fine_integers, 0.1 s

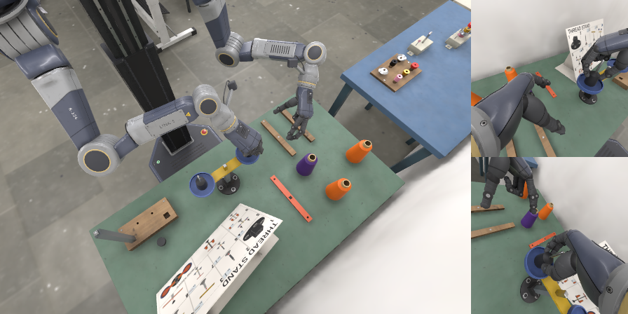R 453 114 214, 1 0 -100, 87 49 1, 23, tips 15 29 124, 24 67 125, 6 66 125, -10 43 56, -22 42 51. L 454 274 202, -16 -59 -79, -96 26 0, 96, tips 15 11 124, 24 -103 125, 6 -104 125, -10 -40 66, -22 -39 60. Base. Camera 699 -112 900, -33 23 -92, 61 79 -1
45339,11361,21449,15756,27063,72,2274,1501,2884,12377,2393,6692,12510,591,6622,12491,-986,4318,5574,-2196,4189,5067,45416,27439,20249,15563,-20436,5341,9600,1536,1054,12354,2406,-10266,12536,608,-10442,12528,-996,-3999,6575,-2160,-3925,5970,0,0,0

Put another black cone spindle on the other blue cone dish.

45420,11305,21382,19046,24859,33,819,1651,4484,11927,2243,5792,12260,591,5722,12141,-997,4341,5564,-2150,4154,5126,45429,27428,20248,15567,-20441,5337,9600,1539,996,12396,2417,-10466,12524,605,-10462,12525,-996,-3998,6583,-2142,-3927,5979,-21,-17,0
